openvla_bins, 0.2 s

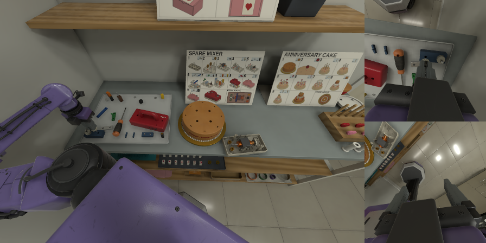R 424 132 213, 0 57 82, 86 42 -29, 94. L -438 24 634, 0 57 82, -100 -6 4, 6. Base. Head 31 55. Camera 625, 0 -57 -82

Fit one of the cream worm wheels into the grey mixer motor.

128 128 128 128 128 128 255 148 113 108 128 130 131 0 128 128 128 128 128
